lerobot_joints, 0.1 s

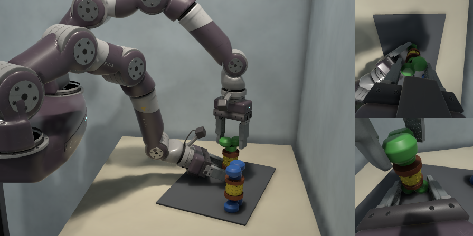R joints -50 67 33 61 54 -55 164, 538 144 27, 92 6 -39, 6 -100 -1, 68. L joints -5 41 24 70 0 44 59, 541 144 121, 1 -1 -100, 81 -59 2, 60. Torso joints 695. Base. Camera 368 -980 587, 2 94 -33, 100 -1 1
{"right_j1.pos": -49.5, "right_j2.pos": 67.0, "right_j3.pos": 32.8, "right_j4.pos": 61.1, "right_j5.pos": 53.7, "right_j6.pos": -54.9, "right_j7.pos": 164.1, "right_grip.pos": 72, "left_j1.pos": -5.3, "left_j2.pos": 40.9, "left_j3.pos": 24.2, "left_j4.pos": 70.2, "left_j5.pos": 0.3, "left_j6.pos": 43.8, "left_j7.pos": 58.7, "left_grip.pos": 64, "t1.pos": 695.3, "forward.pos": 0.0, "left.pos": 0.0, "turn_left.pos": 0.0}

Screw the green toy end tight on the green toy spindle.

{"right_j1.pos": -49.5, "right_j2.pos": 66.8, "right_j3.pos": 32.8, "right_j4.pos": 61.3, "right_j5.pos": 53.8, "right_j6.pos": -54.5, "right_j7.pos": 163.9, "right_grip.pos": 62, "left_j1.pos": -5.4, "left_j2.pos": 41.3, "left_j3.pos": 24.0, "left_j4.pos": 69.8, "left_j5.pos": 0.2, "left_j6.pos": 44.3, "left_j7.pos": 29.9, "left_grip.pos": 53, "t1.pos": 695.3, "forward.pos": 0.1, "left.pos": -0.1, "turn_left.pos": 0.0}
